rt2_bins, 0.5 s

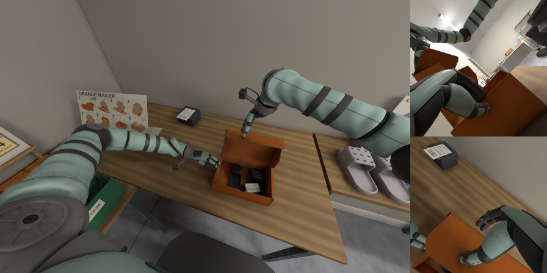R 498 23 1073, -43 24 -87, 90 4 -44, 56, tips 13 5 105, 17 73 105, 3 73 105. L 422 108 902, 3 -69 -73, -2 72 -69, 11, tips 13 -28 104, 18 -51 105, 4 -51 105. Base. Camera 106 28 1426, 66 25 -71, 33 -94 -2

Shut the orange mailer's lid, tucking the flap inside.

0 111 128 100 128 128 128 80 128 128 128 128 128 128 128 128 128 128 128 128 128 128 128 255 128 128 128 127 128 128 128 128 128 128 128 128
